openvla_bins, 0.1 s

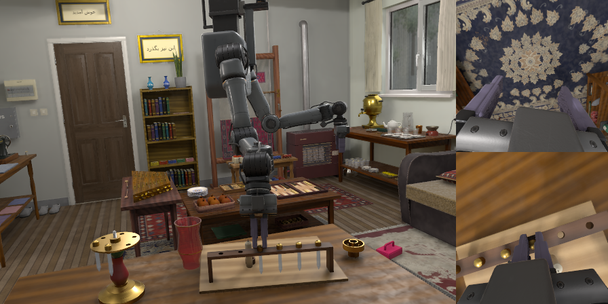R 81 232 933, 1 95 -32, -99 5 12, 13. L 582 -18 1905, 6 98 17, -13 18 -98, 94. Base. Camera 1340, -6 -98 -17

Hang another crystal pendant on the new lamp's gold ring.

128 121 127 128 128 128 0 128 128 128 128 128 128 255 128 128 128
